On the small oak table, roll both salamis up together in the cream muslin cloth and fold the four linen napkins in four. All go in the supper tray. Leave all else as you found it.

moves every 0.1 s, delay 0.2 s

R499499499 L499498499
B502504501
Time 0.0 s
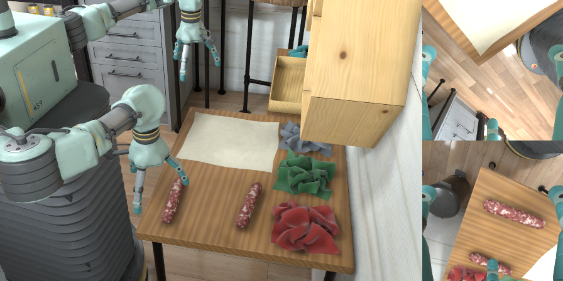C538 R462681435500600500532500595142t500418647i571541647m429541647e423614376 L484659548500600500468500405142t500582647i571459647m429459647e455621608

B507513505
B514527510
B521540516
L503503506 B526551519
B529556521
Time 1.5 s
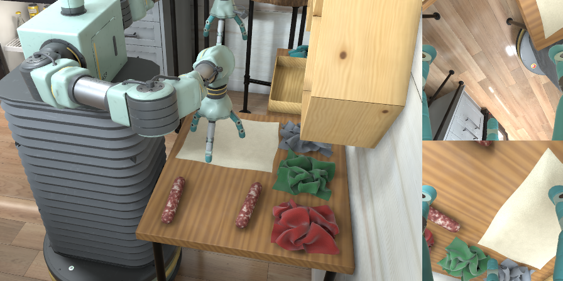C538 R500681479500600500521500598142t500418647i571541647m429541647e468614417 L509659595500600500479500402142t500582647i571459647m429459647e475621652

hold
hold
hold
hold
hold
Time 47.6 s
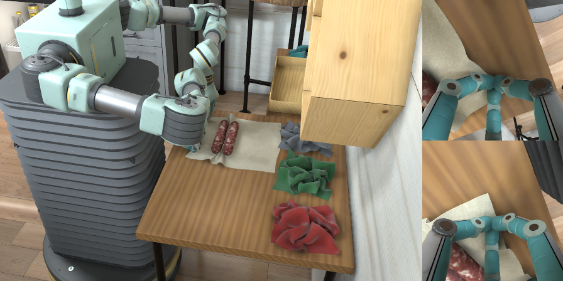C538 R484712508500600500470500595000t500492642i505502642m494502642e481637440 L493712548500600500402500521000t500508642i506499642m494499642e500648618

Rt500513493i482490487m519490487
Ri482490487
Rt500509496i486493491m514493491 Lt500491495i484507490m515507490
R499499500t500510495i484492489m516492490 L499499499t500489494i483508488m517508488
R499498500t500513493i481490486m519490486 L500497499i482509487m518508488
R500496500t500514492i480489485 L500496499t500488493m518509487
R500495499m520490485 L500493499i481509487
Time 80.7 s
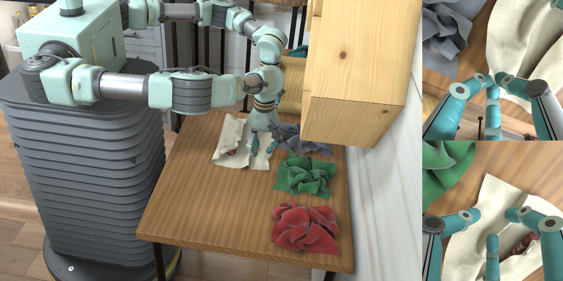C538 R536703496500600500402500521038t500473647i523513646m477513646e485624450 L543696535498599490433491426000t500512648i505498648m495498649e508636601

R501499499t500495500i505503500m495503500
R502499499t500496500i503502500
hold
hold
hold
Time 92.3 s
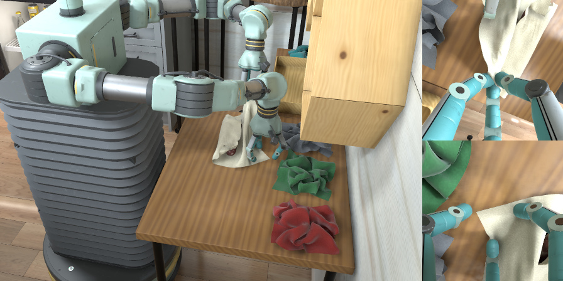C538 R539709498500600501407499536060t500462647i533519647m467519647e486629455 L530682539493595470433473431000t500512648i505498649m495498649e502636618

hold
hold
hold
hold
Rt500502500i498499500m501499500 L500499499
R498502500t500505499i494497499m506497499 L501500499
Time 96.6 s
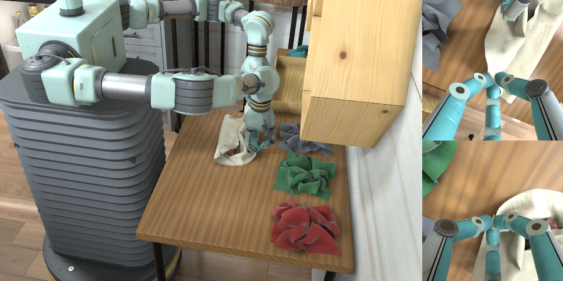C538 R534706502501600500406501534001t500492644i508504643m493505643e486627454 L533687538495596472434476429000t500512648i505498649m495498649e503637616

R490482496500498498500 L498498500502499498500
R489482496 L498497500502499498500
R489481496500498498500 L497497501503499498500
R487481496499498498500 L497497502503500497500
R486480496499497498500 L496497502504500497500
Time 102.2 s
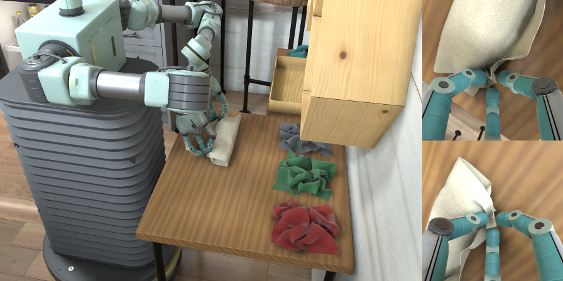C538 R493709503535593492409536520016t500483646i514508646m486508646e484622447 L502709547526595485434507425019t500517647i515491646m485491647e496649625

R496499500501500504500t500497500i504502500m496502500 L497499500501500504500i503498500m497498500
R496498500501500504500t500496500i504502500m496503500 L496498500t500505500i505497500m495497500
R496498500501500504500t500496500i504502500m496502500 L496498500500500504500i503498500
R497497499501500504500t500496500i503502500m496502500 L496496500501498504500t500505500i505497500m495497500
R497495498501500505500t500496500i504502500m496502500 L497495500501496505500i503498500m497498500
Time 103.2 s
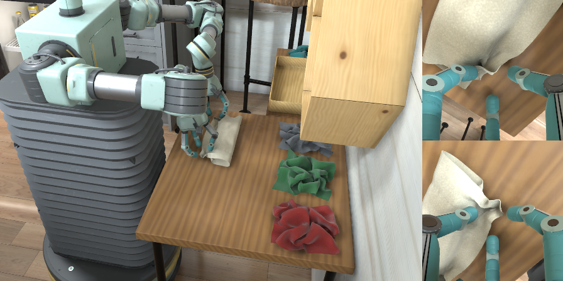C538 R490707503523597495405524521044t500470646i526515646m474515646e483621443 L500707548514598489440500420044t500530647i526485647m474485647e497647624

R498487493502500505500t500497500i503502500m497502500 L499487500501485505500i503499500
R497488492501500504500 L499487499501485505500t500505500i505498500m495498500
R498488490501500504500t500497500i502502500m497502500 L499488498502485504500i503499500m497498500
R498488488500500503500t500498500 L500487497502484504500t500505500i504497500m496497500
R499487485501500503500t500498500i502501500m498501500 L500487496502483504500
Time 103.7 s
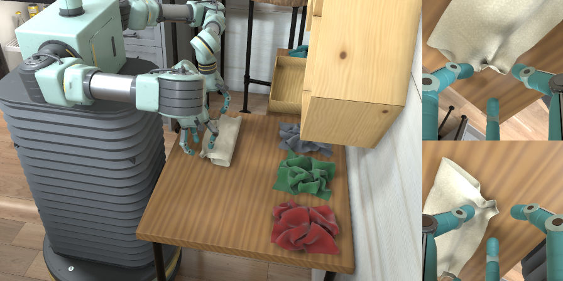C538 R489702501516599497404517521053t500466646i530517646m470517647e481618438 L500702548508599493458497409057t500537647i532482647m468482647e498646622

R499486483500500503500 L501486496502482504500t500505500i504497500m496497500
R498486481501500503500t500498500i502501500m498501500 L501486495502481503500t500503500
R498485480 L502485495502481502500t500505500i505498500m495498500
R499486480501500502500 L502485495502481502500
R499489485 L501489496501486501500
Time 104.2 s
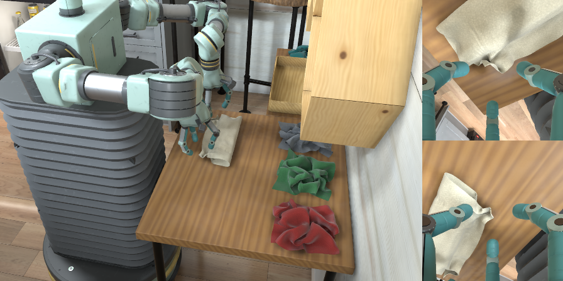C538 R489697494512599498403512521059t500463647i532519647m468519647e477614431 L500697547504600497481498402068t500542647i536479647m464479647e500644618

Li501499500
hold
hold
hold
hold
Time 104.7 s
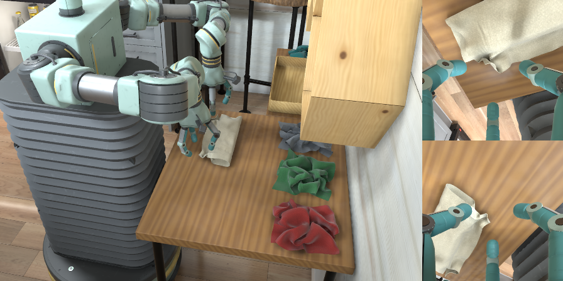C538 R489694490510599498403510521060t500462647i533519647m467519647e473612425 L501694545503600499497499400075t500546647i539477647m461478647e502643615

R499498496 L501498498500503500500t500501500i502499500m499499500
R500497493m501500500 L502498496501507500500t500503500i503498500m497498500
R500495489500501499500 L504497494501510501500
R501495488500502499500 L504497492501513501500t500504500i503498500m497498500
R501494486500503499500 L505497492500514501500i503499500m497498500
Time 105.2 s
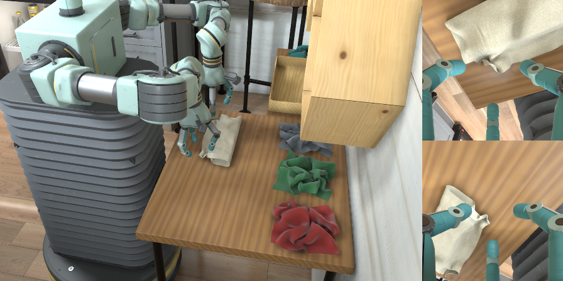C538 R489694489510599498403511521060t500462647i533519647m467519647e473612425 L501694545503600499492499400078t500547647i541476647m459477647e502642615

R501494485499503499500t500501500i499499500m501499500 L505497491500515500500t500504500i504498500m497498500e504498491
R501493484499503499500m500499500 L506497491500516500500m497498500
R501493484500503498500m501499500 L506498490501517500500t500504500i503498500m497498500
R502493483500503498500 L506498490501518501500t500504500i503498500m497498500
R502494482500503498500 L506498490501519501500t500504500i503498500m497498500
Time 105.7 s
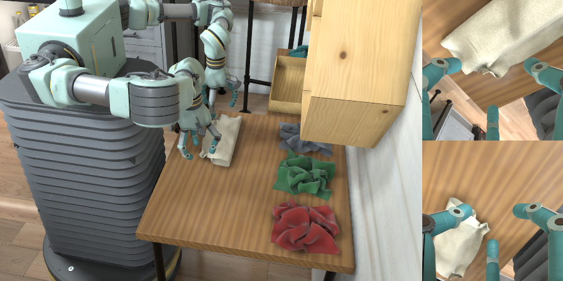C538 R490692483512599497404512525058t500463647i532518647m468518647e469610420 L504693541502600499472500404087t500552647i545474647m455474647e504641612

R502494481500503498500 L506497490501520501500t500504500i504498500m496498500
R502494481500503499500i499500500m501500500e487495486 L506498490500521501500t500504500i504498500m496498500
R502494480500503498500t500501500 L506498489500521500500i504498500m496498500
R503494480500503498500 L507498489500521500500t500503500i503498500m497498500
R503494480500503498500t500504499i495497499m505497499 L507498489500522500500t500503500i503498500m497498500
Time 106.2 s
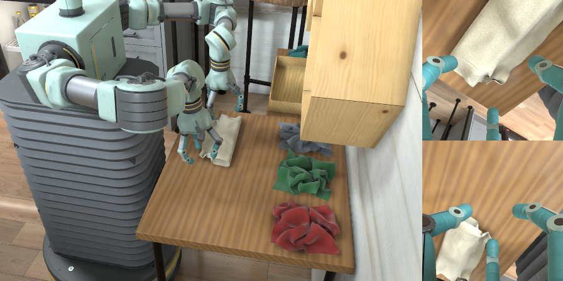C538 R491690475514599497405514529057t500463647i532518647m469518647e464609414 L506693537500600500447500415099t500558647i550472647m450472647e506637607

R503495480500504498500t500501500i499499500m501499500 L506498489500522500500t500503500i503498500
R503496480500504498500 L506499490500522500500t500503500m497498500
R503497480500504498500 L505499490500522500500t500503500i503498500
R504497480500503498500 L506499490500522500500m497498500
R504497480500503498500t500501500 L505499490500523500500t500503500i503498500
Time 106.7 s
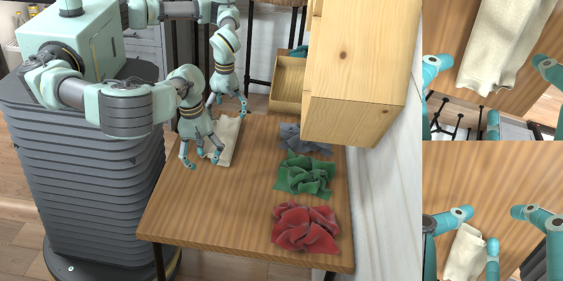C538 R492688467517599496407517534053t500465646i530517646m471517646e458608408 L509693533500600500424500436108t500562647i554469647m447469647e508634603

R504497481500503498500 L505500491500522500500
R503497481500503498500 L504502491500522500500t500503500i502499500m498499500
R503497482500503497500 L504503491500521500500
R503497482500503497500i499499500m501499500 L504504491500521500500t500502500i502499500m498499500e502502491
R504497483500503497500i499500500m501500500 L504505492500521500500
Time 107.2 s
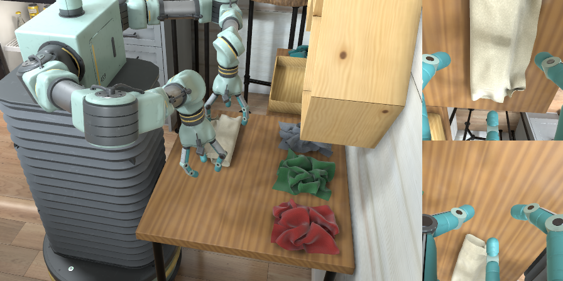C538 R494687459519598496409519538053t500466646i530517646m470517647e452608403 L512694529500600500407500463115t500566647i557467647m444468647e509631599

R504497484500503498500m501500500 L504505493500520500500t500501500m498499500
R503499485500503498500m499500500 L503506493500519500500
R503499485i499500500m501499500 L503506494500518500500t500501500i501499500
R503498486500502498500t500501500m500499500 L502506494500517500500
R504498487500502498500m501500500 L502506494500517500500m499499499
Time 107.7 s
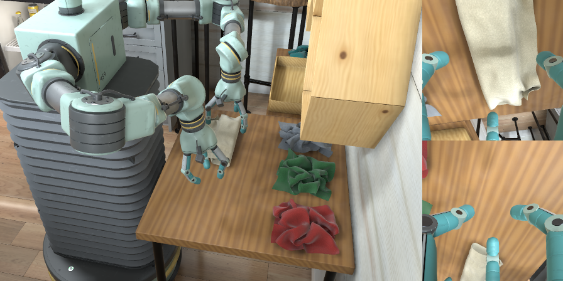C538 R496687452522597495412522541052t500466646i529517646m471517646e447608398 L514696525499600500400500490118t500567647i558466647m442466647e509631595

R503498488500502498500m500501500 L502505495500515500500
R503498489500502498500i500499500m501500500 L502505495499514500500t500501500
R502498490m500500501 L501504496499512500500
R502498492500502499500m500499500 L501504497499511499500
R501498495m499500500 L500502498500508499500
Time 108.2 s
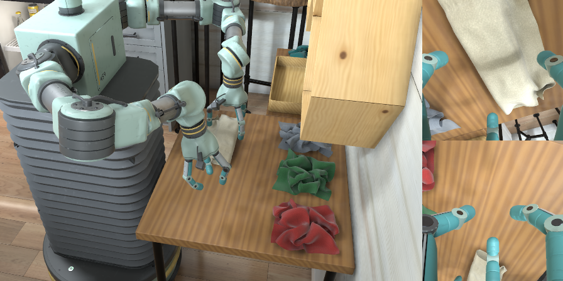C538 R497687446524597495413524544050t500467646i528517646m472517646e443609396 L515699523499600500401499513121t500569647i559466647m441466647e510631592

hold
hold
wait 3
R499499502 L499499502
Rm501500500 L500499503
hold
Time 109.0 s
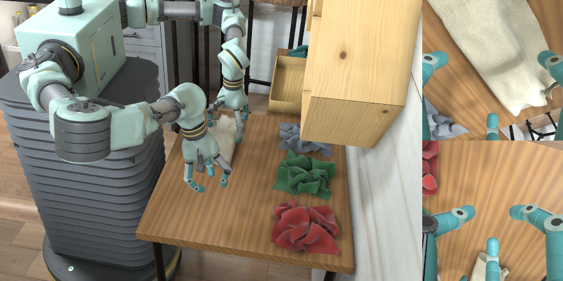C538 R498687444525597495414525545051t500467646i529516646m471517647e441610395 L515700522500600500402500522121t500569647i559466647m441466647e510631591

R500498502
L499499501
hold
hold
L499503500
L499507501
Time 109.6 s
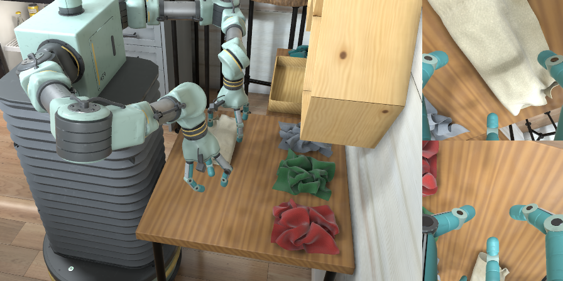C538 R498687444525597495414525545050t500467646i529516646m472517647e441610395 L515700522500600500402500522121t500569647i559466647m441466647e510631591

L499511501
R499499501 L499512501
L499512501
L499512501
L499512501
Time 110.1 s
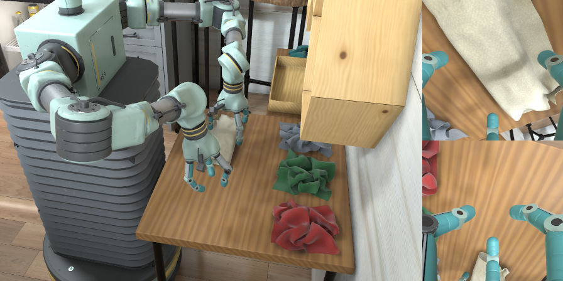C538 R498687444525597495414525545050t500467646i529516646m472517647e441610395 L515704522500600500402500521121t500569647i559466647m441466647e510633591

L499512501500499500500t500498500i499501500m502501500
L499509501t500495500i496502500m505503501
L499506501t500496500i499501500m503502500
L499503500t500499500
Lt500496501i494503501m507504501
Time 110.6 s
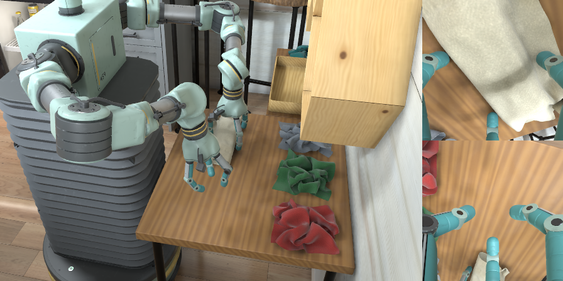C538 R498687444525597495414525545050t500467646i529516646m472517647e441610395 L515709522500600500402500521118t500567647i558466647m442466647e510636591

L499501501t500501500i499501500m501501500
L499500501t500496500i493504500m507504500
Lt500499499i500500499m500500499
Lt500498500i499501500m502501500
Lt500493500i493504500m508505500
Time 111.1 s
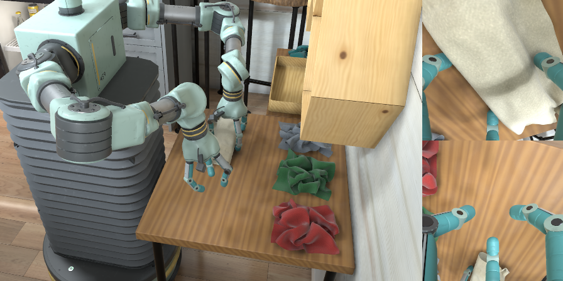C538 R498687444525597495414525545050t500467646i529516646m472517647e441610395 L515710522500600501402500521106t500563647i553469647m449470647e510637591

Lt500499500i500500499m498499500
Lt500499500i500500499m501501500
Lt500495500i495503500m506504500
Lt500489500i487507500m514508499
Lt500487499i484509499m517509498
Lt500488499i486508499m515508498
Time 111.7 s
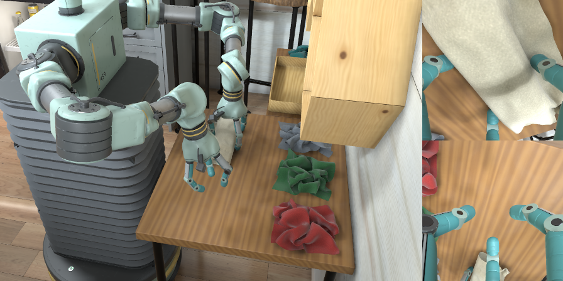C538 R498687444525597495414525545050t500467646i529516646m472517647e441610395 L515710522500600500402500521101t500560647i551470646m450471647e510637591

Lt500490499m509506499
L499498501t500489499i494505499m507506499
Lt500490499i497504499m503505499
Lt500491500m502504500
L499499501t500494500i501502500m498502500
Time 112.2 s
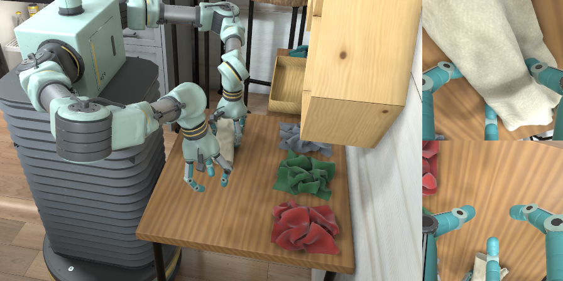C538 R498687444525597495414525545050t500467646i529516646m472517647e441610395 L515710522500600501402500521073t500551646i536477646m466478646e510637591

Lt500497500i505500500m493500500
Lt500498500i506500501m492499501
Li506500501m492499501
L499499501i505500500m494499500
Li498503500m502502500
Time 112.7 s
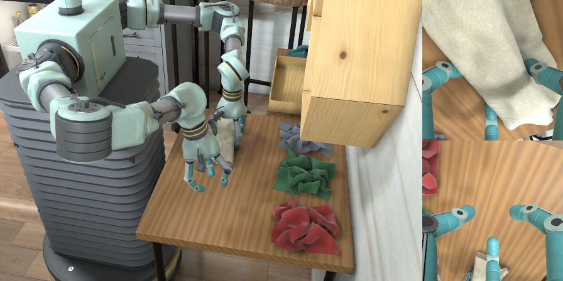C538 R498687444525597495414525545050t500467646i529516646m472517647e441610395 L515710522500600501402500521078t500550647i539475646m462476646e510637591

Lt500493500i491506499m510506499
Lt500489498i485509497m516509497
Lt500487498i484510496m516510496
Lt500485498i486510497m513510497
Lt500485498i489510497m511510497
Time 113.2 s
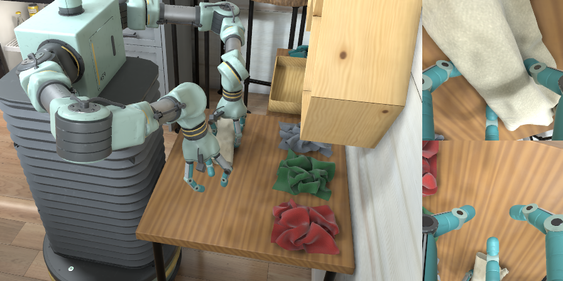C538 R498687444525597495414525545050t500467646i529516646m472517647e441610395 L515710522500600500402500521075t500550647i537476647m464477646e510637591

Lt500484498
Li491510498m509511498
hold
Lt500483498
Li492510497m508511497
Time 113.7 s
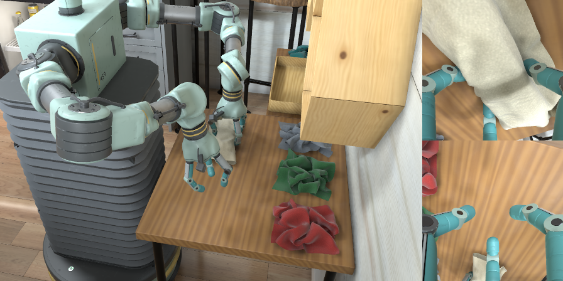C538 R498687444525597495414525545050t500467646i529516646m472517647e441610395 L515710522500600501402500521067t500549646i530477645m470477645e510637591

hold
Lm508511497
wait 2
L499497501
L499496501499500500500
L499494501
L499493501
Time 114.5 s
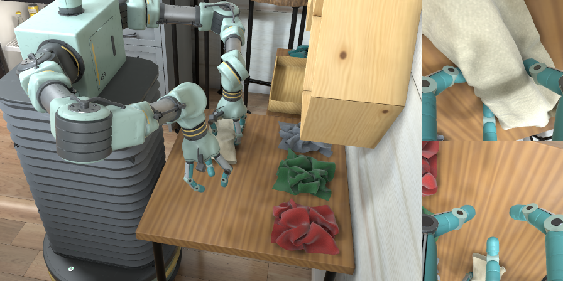C538 R498687444525597495414525545050t500467646i529516646m472517647e441610395 L515710522500600501402500521065t500549646i528477645m472477646e510637591

L499492501
L499490501
L499488501500501500500
L499486502
L499485502500500500500
